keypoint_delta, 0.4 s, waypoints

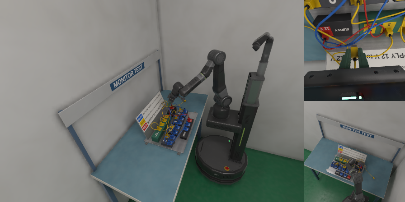R 64 760 1126, -40 89 21, -44 2 -90, 17. Base. Camera 920, -7 52 85, 99 13 0

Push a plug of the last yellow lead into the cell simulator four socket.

R491549466458477499473476529 B500500500
